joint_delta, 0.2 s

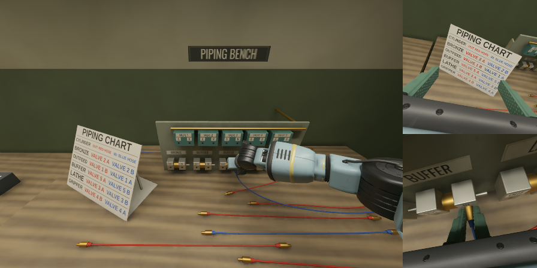R joints 107 29 -105 81 58 -55 68, 672 -171 918, 56 0 -83, -1 -100 -1, 15. L joints 82 129 -45 123 121 -41 -5, 361 515 1251, 83 -9 -55, -11 -99 0, 110. Torso joints 460. Base. Camera 171 0 1403, 87 0 -49, 0 -100 0

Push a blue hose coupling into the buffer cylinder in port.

R499499500499496502503519 L499500500500499500500500
